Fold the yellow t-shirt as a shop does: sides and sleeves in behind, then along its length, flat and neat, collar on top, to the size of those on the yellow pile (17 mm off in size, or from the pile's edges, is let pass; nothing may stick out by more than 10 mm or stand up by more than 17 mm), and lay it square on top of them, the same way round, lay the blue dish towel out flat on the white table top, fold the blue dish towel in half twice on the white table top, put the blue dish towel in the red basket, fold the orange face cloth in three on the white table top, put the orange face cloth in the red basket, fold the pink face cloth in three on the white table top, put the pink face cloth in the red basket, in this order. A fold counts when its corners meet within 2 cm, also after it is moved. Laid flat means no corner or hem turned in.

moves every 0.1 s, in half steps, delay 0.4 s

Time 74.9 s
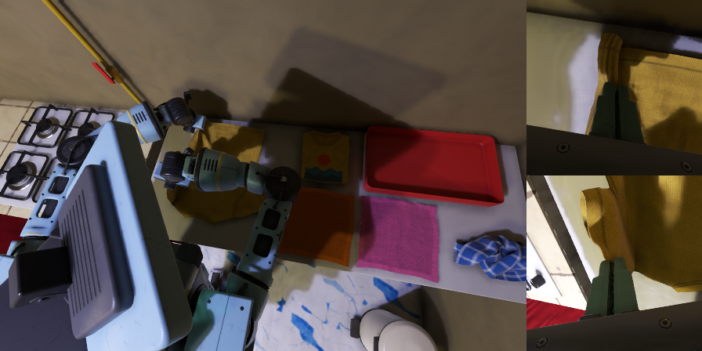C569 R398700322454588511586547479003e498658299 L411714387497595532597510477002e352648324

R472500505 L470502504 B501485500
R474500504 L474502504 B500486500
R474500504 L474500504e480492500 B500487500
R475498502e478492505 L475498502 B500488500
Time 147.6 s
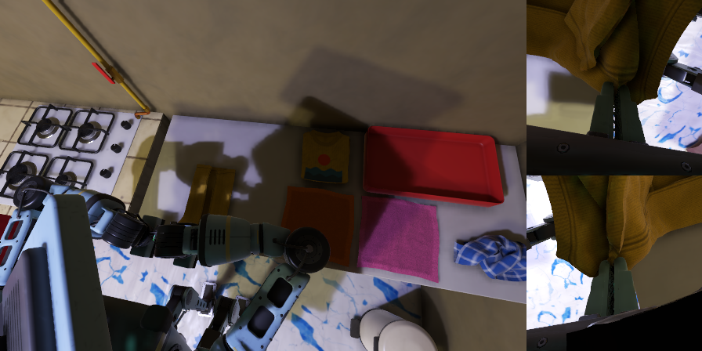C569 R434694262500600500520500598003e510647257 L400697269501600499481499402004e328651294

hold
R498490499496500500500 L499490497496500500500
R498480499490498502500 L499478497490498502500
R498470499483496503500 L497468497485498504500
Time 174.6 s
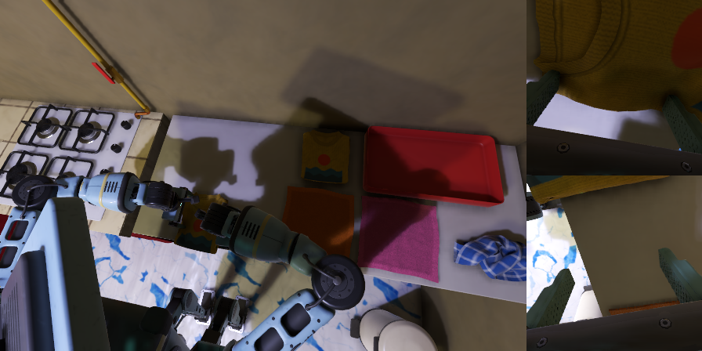C569 R458705276500600499516501599090e525635242 L404723299500600500484500401110e330648295

hold
L498510499
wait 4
L498496499
L498478499
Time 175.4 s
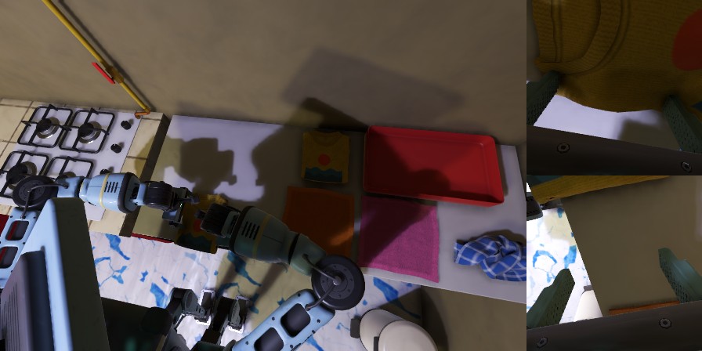C569 R458705276500600499516501599090e525635242 L404723299500600500484500401110e330648295

L498458499
L495444496503500499500
L487442490505500498500
L477450483507500499500e469462497
L467460476512500499500
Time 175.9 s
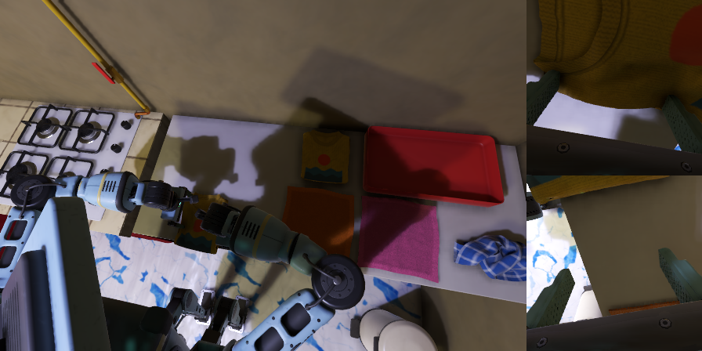C569 R458705277500600499516501599090e525635242 L404720299500600500484500401110e330647295

L460468471514500498500
L455474469514500498500
L455478469512500499500
L464482473509500500500
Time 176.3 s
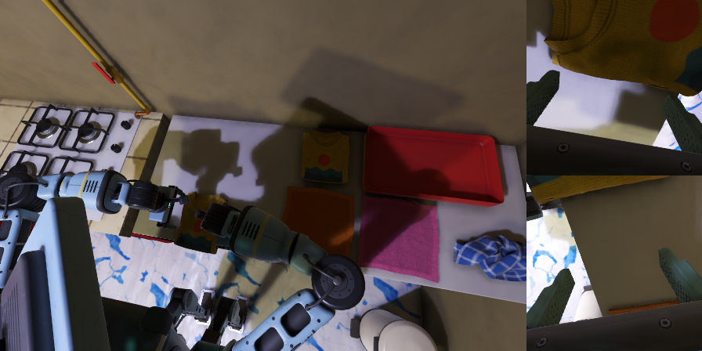C569 R458704276500600499516501599090e525635242 L401710297501600503484503401110e325640295

L475488482507500499500
L488494492
hold
hold
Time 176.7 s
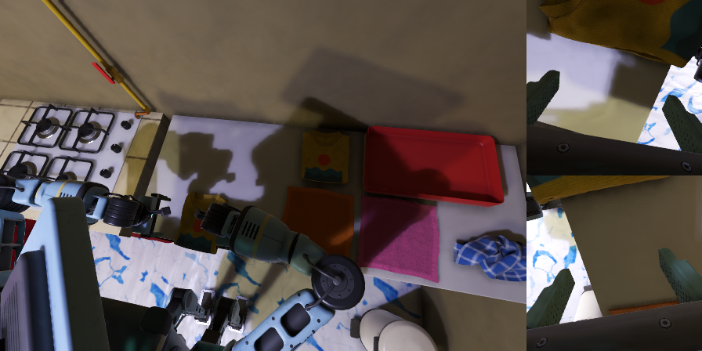C569 R458705276500600499516501599090e525635242 L392704290502599514484514402110e316635293

hold
hold
B496499500
B485496500
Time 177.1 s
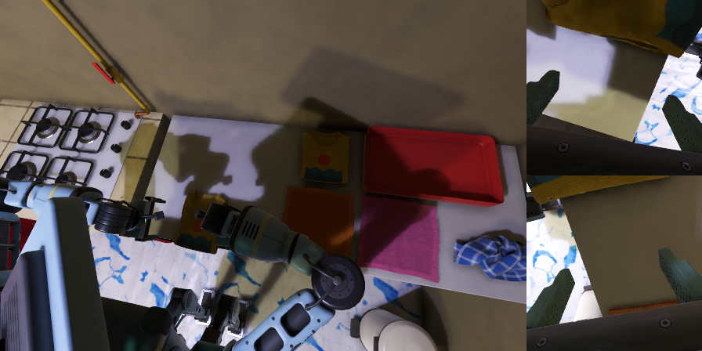C569 R458705276500600499516501599090e525635242 L389702288503598517484517403110e312634292

B470493500
B457490500
B448488500
B447487500
B452488500
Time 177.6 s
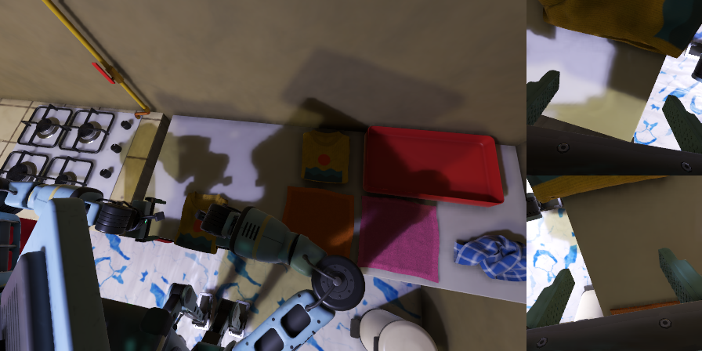C569 R458705275500600499516501599090e525635240 L389703286503599516484517403110e313634289

B463491500
B478495500
hold
hold
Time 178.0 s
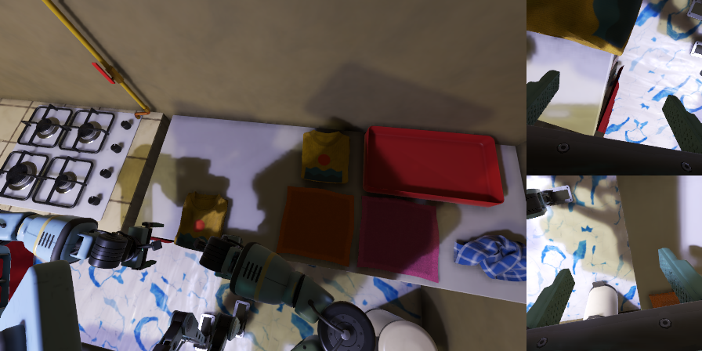C569 R459704256500600499516501599090e527635219 L390702267503599517484517403110e314634268

hold
hold
hold
hold
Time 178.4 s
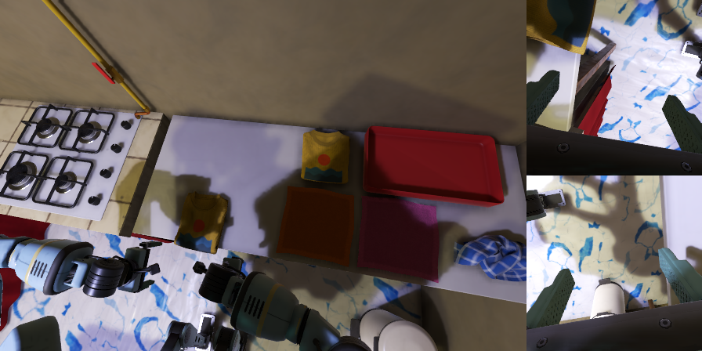C569 R461704241500600500516500599090e527635207 L391702252503598517484518403110e315634257

hold
R494502504507500499485 L501502503505500498465
R484504506516500498500 L504504502512500499500
R475506506524500495500 L505508502519500497500
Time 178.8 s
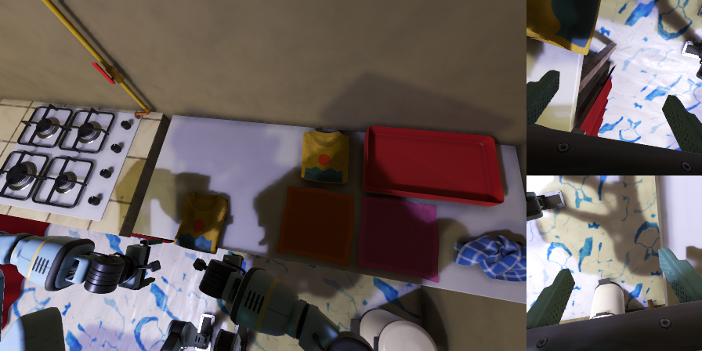C569 R460704242500600500516500599090e527635208 L391702253503598517484517403110e315634258

R471508511528500495500 L506510505523500497500
R468508512532500497500 L506510507524500495500
R466506511532500497500 L506510507524500495500
R466506511533500495500 L506510505526500496500
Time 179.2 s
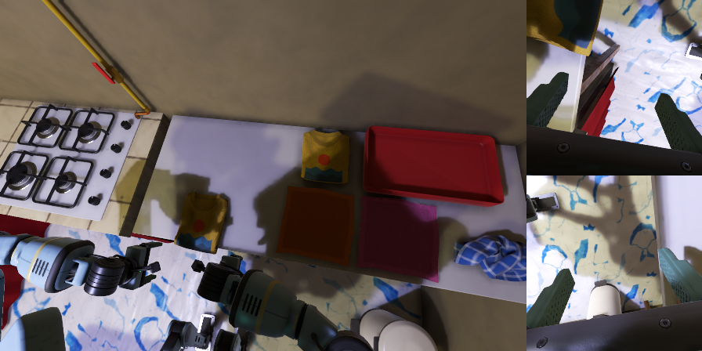C569 R459705243501600505516495599090e527635209 L392703254504598521484521404086e316634258

R468506512533500495500e465510535 L505510504526500496500
R468506512533500495500e464512536 L504510506526500496500
R468506512533500495500e459516538 L506512505526500496500
R469508510530500496500 L506512505526500496500
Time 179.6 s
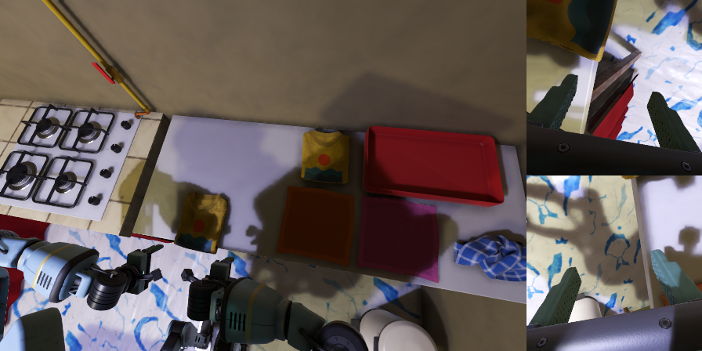C569 R453707245505596527516472595075e523636214 L393705255506592538485538409075e319635258

R469508510532500497500 L506512505526500496500
R469512510533500495500 L506514505526500496500
R472514509533500495500 L506516505528500495500e540522505
R474516510533500495500 L506520505528500495500
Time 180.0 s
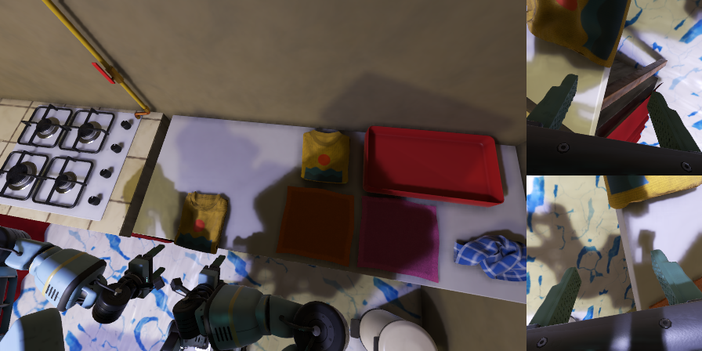C569 R446708248509586550514449585075e515639222 L394707256509583555487556418075e324638260

R475518511533500495500 L509522504528500495500
R475522511531500494500 L509524504530500496500
R476526509531500494500e439542519 L509528504532502497500
R479530508533500495500e439544514 L508530506533500495500
